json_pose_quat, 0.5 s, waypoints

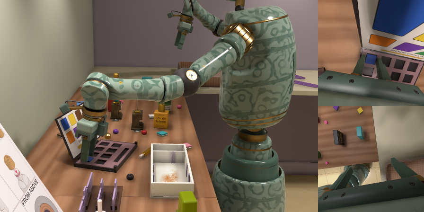R 409 -280 239, 25 9 -97, 34 -94 0, 110. L 478 696 30, 18 -1 -98, -1 -100 0, 32. Base. Camera 21 1671 499, 23 -93 -28, -97 -25 2
{"right": {"position": [0.409, -0.280, 0.239], "rotation": [0.021, -0.976, -0.171, -0.130], "gripper": 0.110}, "left": {"position": [0.478, 0.696, 0.030], "rotation": [0.002, 0.996, -0.005, 0.088], "gripper": 0.032}, "base": [0.000, 0.000, 0.000]}

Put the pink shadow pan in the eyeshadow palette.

{"right": {"position": [0.409, -0.281, 0.239], "rotation": [0.019, -0.977, -0.168, -0.129]}, "left": {"position": [0.458, 0.681, 0.092], "rotation": [0.001, 0.996, -0.005, 0.090], "gripper": 0.036}}
